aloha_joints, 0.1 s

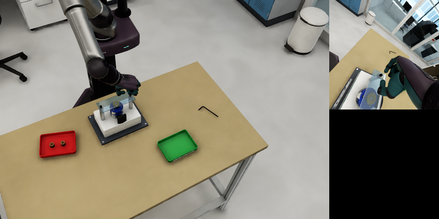R joints 49 37 45 89 12 69 -101, 508 -37 178, 0 -1 -100, 5 100 -1, 13, tips 17 26 107, 17 65 108, 6 44 74, -10 40 66, -22 39 59. Torso joints 671. Base. Camera 1347 -325 1255, -52 29 -80, 43 90 5
[0.860, 0.641, 0.791, 1.548, 0.211, 1.199, -1.771, 0.13, 0.017, 0.026, 0.107, 0.017, 0.065, 0.108, 0.006, 0.044, 0.074, -0.010, 0.040, 0.066, -0.022, 0.039, 0.059, 0.671, 0.000, 0.000, 0.000]

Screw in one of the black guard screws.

[0.770, 0.748, 0.824, 1.403, 0.067, 1.439, -1.963, 0.11, 0.017, 0.028, 0.107, 0.017, 0.063, 0.107, 0.006, 0.044, 0.074, -0.010, 0.040, 0.066, -0.022, 0.039, 0.059, 0.671, 0.000, 0.000, 0.000]
